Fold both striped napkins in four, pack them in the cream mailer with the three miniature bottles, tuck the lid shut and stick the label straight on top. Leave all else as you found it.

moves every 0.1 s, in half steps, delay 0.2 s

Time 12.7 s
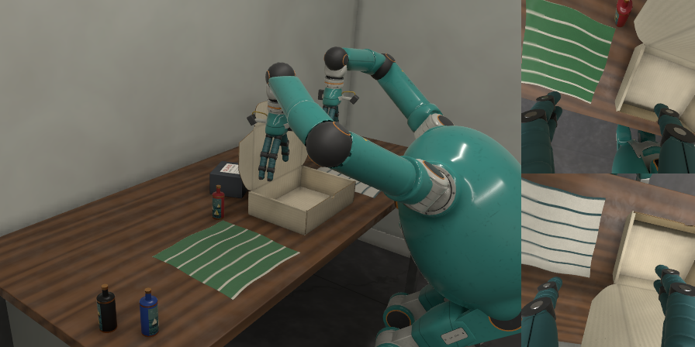C522 R559627652499600499462499407126t500425646i512574647m488574647e609584707 L513626571499600500538500593126t500575645i512426647m488426647e536588502

hold
R500496500 L500496500
R500486500e489508505 L500486500e492504502
R502472499e481508507 L502472499e486500504
R500464500501500502500e483496505 L500464500501500502500e488488503
R500454500e487484499 L500454500e493478504
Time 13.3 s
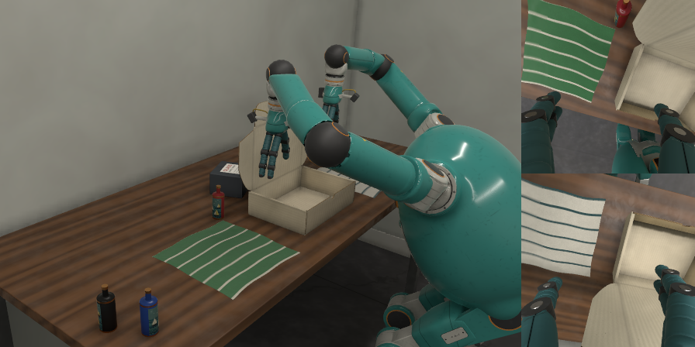C522 R559623652499600499462499407126t500425646i512574647m488574647e607585707 L514622571499600500538500593126t500575645i512426647m488426647e535588502

R502446499e486478495 L502444499e492474510
R502446499e490474494 L502446499e494470510
R500454500e495470495 L500454500e499466504
R500458500e496468495 L500458500e501466504
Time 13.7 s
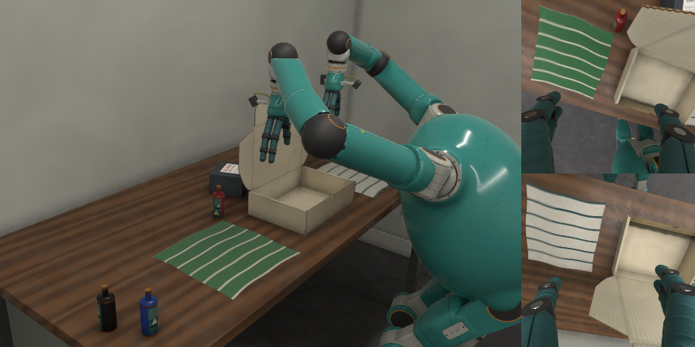C522 R560612652498600500462499407126t500425646i512574647m488574647e605580707 L514611571498600501538500593126t500575645i512426647m488426647e534582504

R499458498501500502500e498466494 L500456500501500502500e503466503
R501460498e501468496 L502458499e502466501
R502456499e502464493 L502456499e505462503
R500458500e502464493 L500458500e507462502
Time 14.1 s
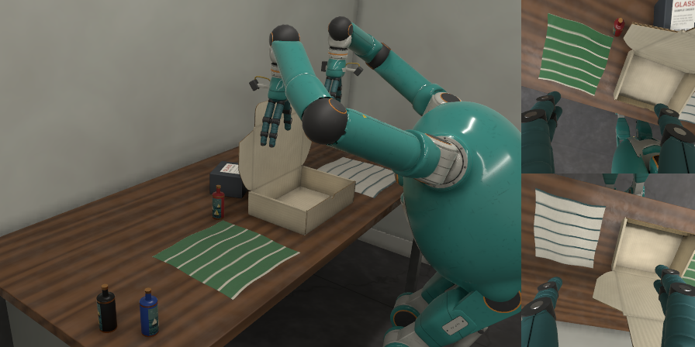C522 R560602652497600500462499407126t500425646i512574647m488574647e604573706 L514601571498600501538500593126t500575645i512426647m488426647e534574504

R502460499e504466493 L502460499e507462502
R502460499e506464492 L502460499501500502500e509460502
R502458499e508462490 L500458500e511460501
R500460500e509464489 L500460500e511460503
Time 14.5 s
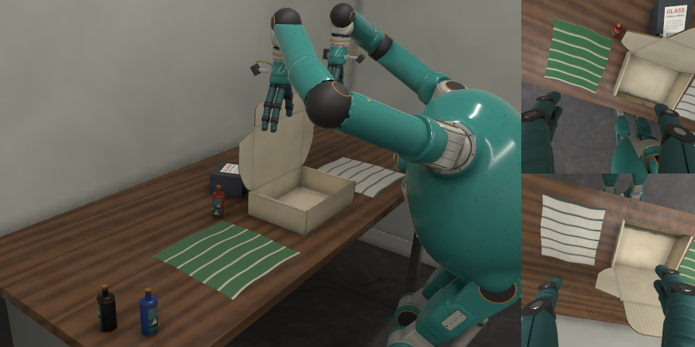C522 R560593652498600500462499408126t500425646i512574647m488574647e606565704 L514591571497600501538500593126t500575645i512426647m488426647e536566505

R498466501e509470487 L500466500e512464505
R498470501e511472487 L498470501499500498500e514466506
R496478501e513476486 L496480501e516470506
R497496503499500498500e505496488 L494498502498500499500e510488508
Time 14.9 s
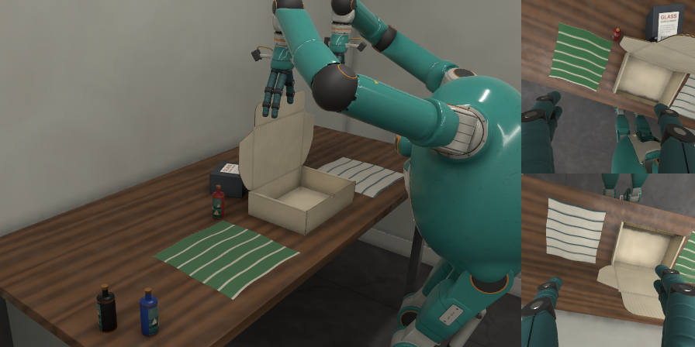C522 R560584652497600500462499407126t500425646i512574647m488574647e608557701 L514583571497600501538500593126t500575645i512426647m488426647e539557506

R496506501499500496500e496510493 L494506502498500499500e500504508
R496508501e493512498 L496508501499500498500
hold
hold
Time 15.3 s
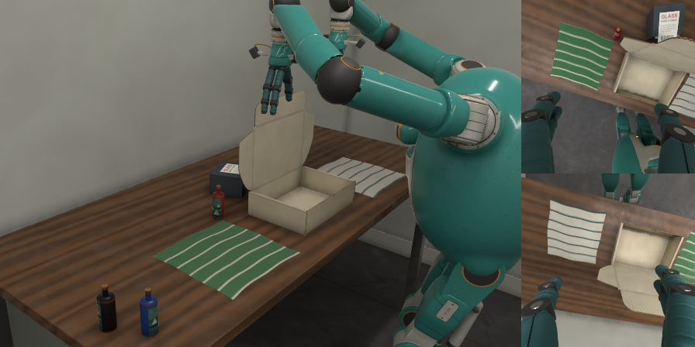C522 R559586652500600499462499408126t500425646i512574647m488574647e608559700 L513584571500600500538500593126t500575645i512426647m488426647e539557508

hold
E498504
E491522
E480548
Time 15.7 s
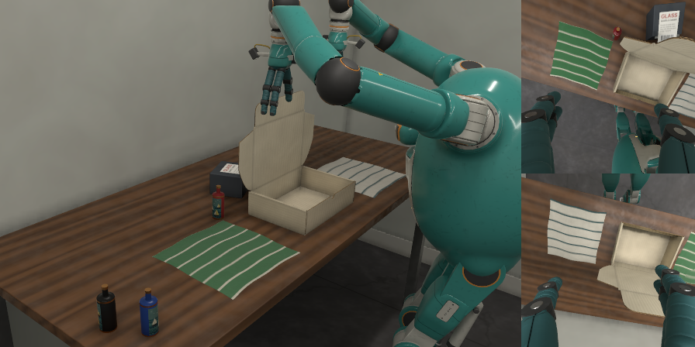C522 R559585652499600499462499408126t500425646i512574647m488574647e608558700 L513583571499600500538500593126t500575645i512426647m488426647e539556507

E472566
E473564
E482543
hold
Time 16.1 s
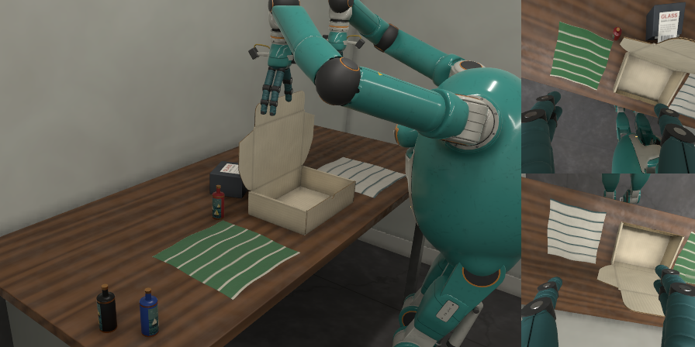C522 R559585652499600499462499408126t500425646i512574647m488574647e608558700 L513583571499600500538500593126t500575645i512426647m488426647e539556507

hold
hold
hold
hold
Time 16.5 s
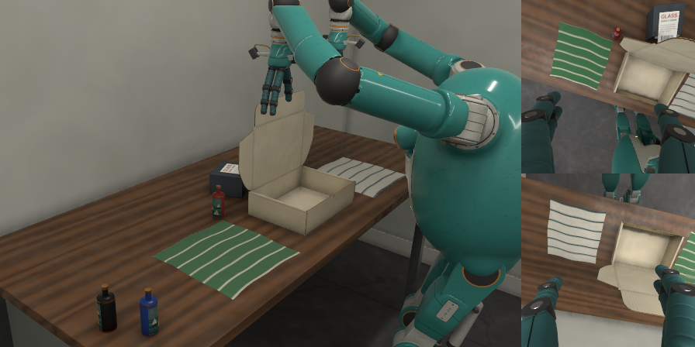C522 R559584652499600499462499408126t500425646i512574647m488574647e608558700 L513583571499600500538500593126t500575645i512426647m488426647e539556507

hold
B500500499
B499500490
B496500476
B494500460
B492500447
B490500438
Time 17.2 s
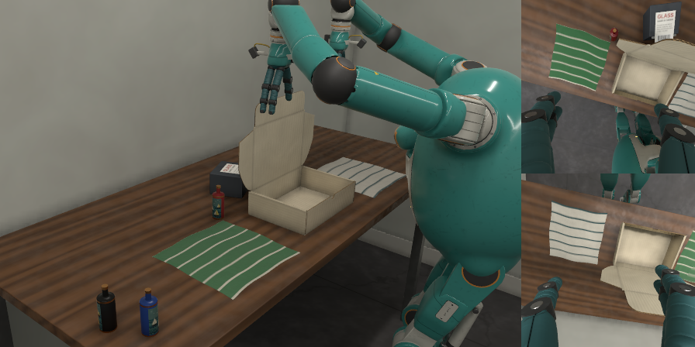C522 R563585656500600499457499410126t500425646i512574647m488574647e617558701 L514583577499600500542500591126t500575645i512426647m488426647e536556514

B489500433
B490500432
B491500435
R498500501 B491500443
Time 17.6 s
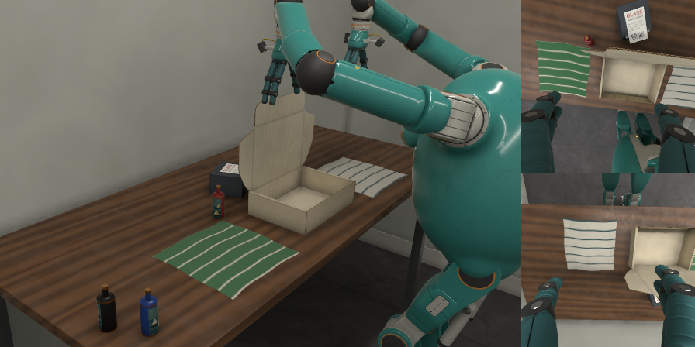C522 R583584668499600499441499419126t500425646i512574647m488574647e646558702 L519583600499600500559500581126t500575645i512426647m488426647e528556535

B493500453
B495500466
B497500482
hold
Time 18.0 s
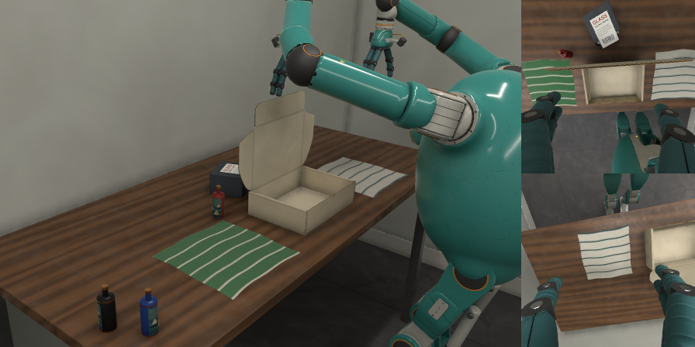C522 R602584676499600500428499430126t500425646i512574647m488574647e667558699 L528583619499600501572500570126t500575645i512426647m488426647e526556552

hold
hold
hold
hold
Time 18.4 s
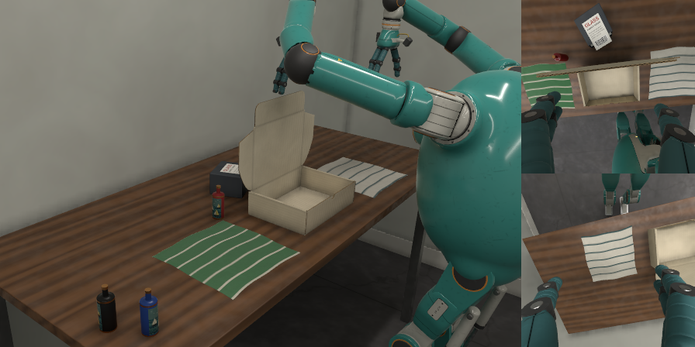C522 R604584676499600500427499432126t500425646i512574647m488574647e668558699 L528583621499600501573500569126t500575645i512426647m488426647e526556553

R500500500
R497502500
R494506503500504503500
R490512505500506506500
R485516508499510510500
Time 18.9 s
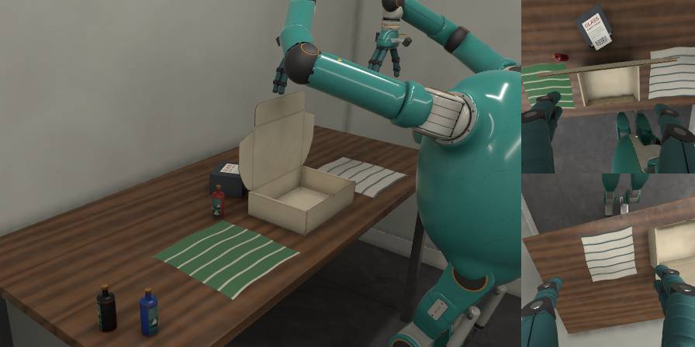C522 R603585676498600500426499433126t500425646i512574647m488574647e668558699 L528583621499600501573500568126t500575645i512426647m488426647e526556553

R476522511499512513500
R471528514501516517500
R467532515501518520500
R462534517499520521500
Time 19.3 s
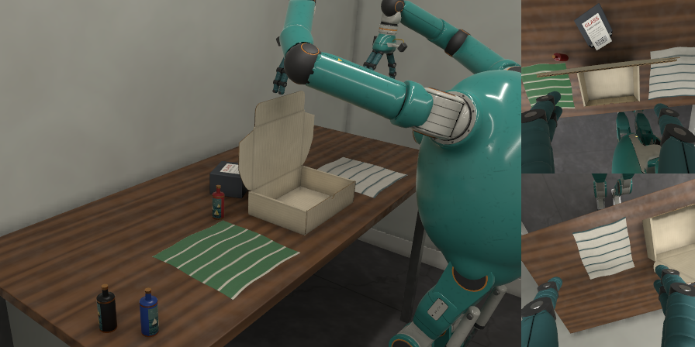C522 R598590679489599500421491440126t500425646i512574647m488574647e670562701 L528583621499600501573500568126t500575645i512426647m488426647e526556553

R458536521498522526500
R456538524500524530500
R453538525498524531500
R452538526497524535500
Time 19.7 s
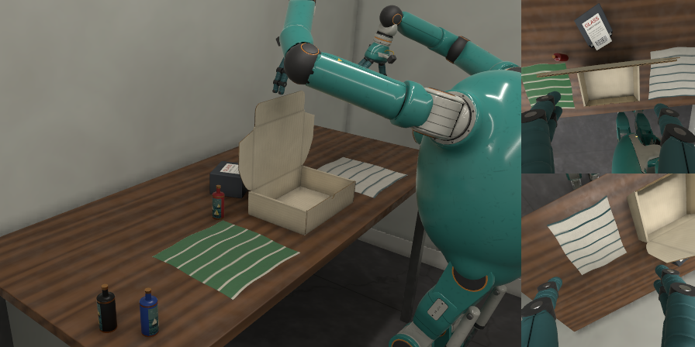C522 R588598683471596503415475454126t500425646i512574647m488574647e672568703 L528583621499600501573500568126t500575645i512426647m488426647e526556553

R452536526496524540500
R453532525495522541500
R454524523495518544500
R456514522495516547500e534544504
